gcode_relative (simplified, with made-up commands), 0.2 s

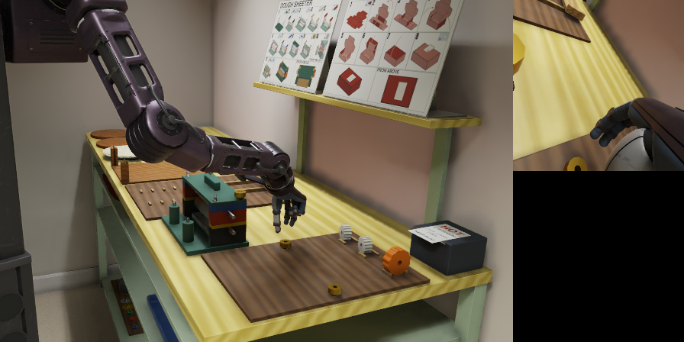R 442 -339 67, 0 0 -100, 97 25 0, 41, tips 13 13 104, 20 66 105, 6 67 105, -8 33 56, -18 33 50. Base. Camera -362 -1057 486, 68 69 -26, 72 -70 3

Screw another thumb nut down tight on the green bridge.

G91 G1 X2.1 Y-4.0 Z-15.1 A0.0 B-0.3 C2.0 S41.5
